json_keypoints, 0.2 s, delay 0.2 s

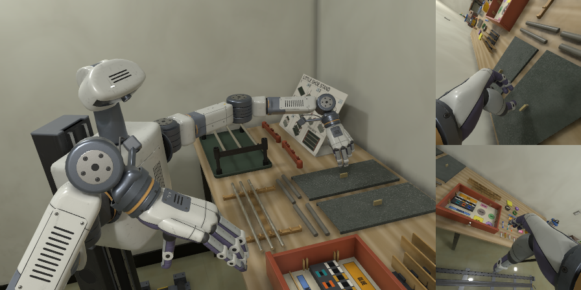R 411 -325 1184, 5 3 -100, 95 29 6, 96, tips 15 -12 123, 21 106 124, 4 106 125, -13 107 122, -28 104 102. L 608 535 899, 19 13 -97, -37 93 5, 24, tips 15 -27 124, 24 -66 125, 6 -66 125, -10 -40 66, -21 -39 60. Base. Camera 607 -710 1572, -32 85 -42, 95 31 -11
{"right": {"points": [404.7, -328.5, 1303.5, 355.8, -341.6, 1180.2, 466.5, -307.7, 1187.3], "thumb": [15.0, -12.0, 123.1], "index": [21.1, 105.6, 124.2], "middle": [4.0, 106.3, 125.3], "ring": [-12.5, 106.7, 121.6], "little": [-28.1, 104.4, 102.2]}, "left": {"points": [585.0, 520.1, 1016.2, 600.2, 555.7, 900.5, 616.2, 514.8, 898.4], "thumb": [15.2, -27.4, 124.1], "index": [23.6, -66.3, 125.5], "middle": [6.1, -66.4, 124.9], "ring": [-10.0, -40.3, 66.3], "little": [-21.1, -38.9, 59.6]}, "base": [0.0, 0.0, 0.000]}

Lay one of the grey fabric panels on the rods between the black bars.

{"right": {"points": [404.3, -328.5, 1303.6, 355.5, -341.6, 1180.3, 466.2, -307.7, 1187.4]}, "left": {"points": [600.3, 553.8, 982.9, 610.8, 586.0, 865.7, 632.8, 547.9, 865.5], "thumb": [15.2, -27.8, 124.2], "index": [23.6, -66.2, 125.5], "middle": [6.1, -66.8, 124.9], "ring": [-10.1, -40.5, 65.6], "little": [-20.9, -38.8, 59.6]}, "base": [0.0, 0.1, 0.000]}
